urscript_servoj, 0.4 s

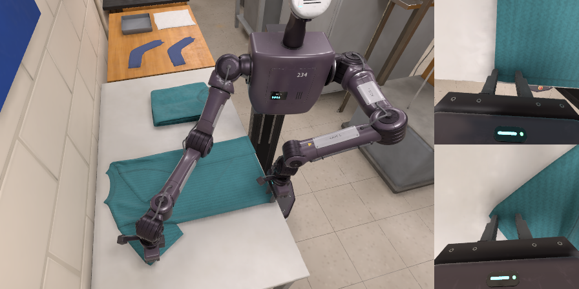R joints 42 21 11 48 -2 -87 56, 617 -507 16, 5 -16 -99, -97 -25 -1, 33. L joints 92 8 -116 100 -57 -5 105, 385 -49 15, 3 -13 -99, -97 -24 0, 33. Torso joints 770. Base. Camera 925 -265 987, -65 0 -76, 0 100 -1
servoj([0.7276, 0.3694, 0.1933, 0.8306, -0.0416, -1.5110, 0.9798]) # right
rq_move(178) # right
servoj([1.5979, 0.1353, -2.0163, 1.7427, -0.9978, -0.0832, 1.8272]) # left
rq_move(179) # left
set_torso([0.770])
set_base([0.000, 0.000, 0.0000])

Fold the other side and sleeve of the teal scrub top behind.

servoj([0.7216, 0.3698, 0.1866, 0.8283, -0.0386, -1.5003, 0.9827]) # right
rq_move(182) # right
servoj([1.5921, 0.1329, -2.0202, 1.7363, -0.9945, -0.0847, 1.8230]) # left
rq_move(183) # left
set_base([0.000, 0.000, -0.0001])
